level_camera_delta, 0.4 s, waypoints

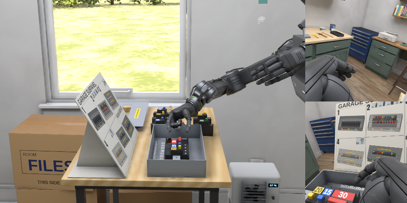R 84 511 1419, -7 64 -76, -100 -2 8, 32, tips 15 9 104, 13 70 105, 5 36 57, -9 35 50, -19 34 45. L 289 240 1110, -67 59 45, 59 6 80, 81, tips 13 10 103, 18 -89 104, 3 -89 105, -11 -90 102, -24 -88 86. Base. Camera 619, 0 27 96, 100 1 0

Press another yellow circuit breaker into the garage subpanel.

R555492659502495498501t498500500i500501500m500500504r500499505l501499503 L500500501500500500500 B500500500
